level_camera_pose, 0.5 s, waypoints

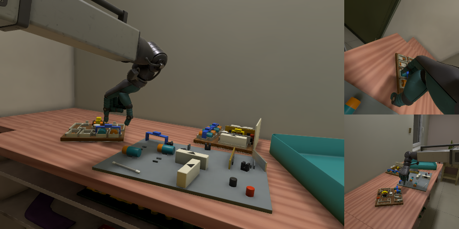R -169 153 683, 0 100 1, -94 0 34, 37, tips 15 9 122, 15 86 123, 6 36 87, -8 31 78, -18 32 70. Base. Camera 244, 1 18 98, 100 -6 0
R458538421500600501406500534037t500500500i500500500m500500500r500500500l500500500 B500500500

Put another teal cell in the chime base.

R475542400500600499406500534036
